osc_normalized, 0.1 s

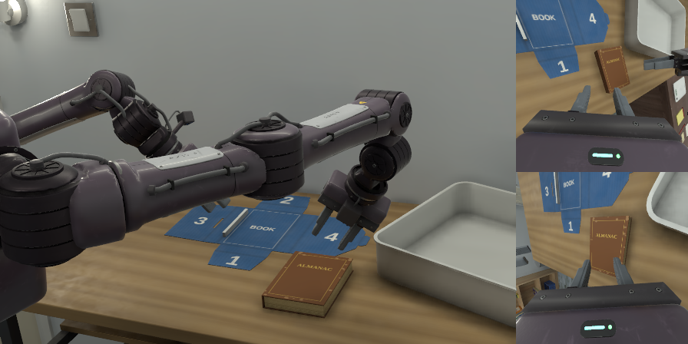R 644 -203 129, -2 56 -83, 38 -77 -52, 42. L 570 3 176, 37 -47 -80, -12 -88 46, 42. Base. Camera -370 -967 802, 68 62 -39, 64 -76 -9

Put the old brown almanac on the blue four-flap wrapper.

[0.028, -0.006, -0.015, -0.001, 0.014, -0.007, 0.23, 0.020, -0.023, -0.018, -0.017, 0.014, -0.001, 0.23, 0.000, 0.000, 0.000]
